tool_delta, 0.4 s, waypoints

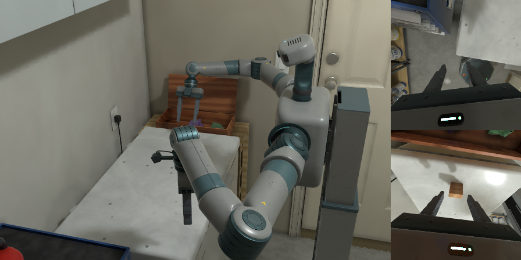R -63 914 1908, -14 88 -46, 96 0 -29, 74. L -41 811 1035, 0 100 0, -4 0 100, 63. Base. Camera 1854, -1 45 89, 100 2 0

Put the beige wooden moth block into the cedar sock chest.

R499502548501500501500 L500500500 B500500500
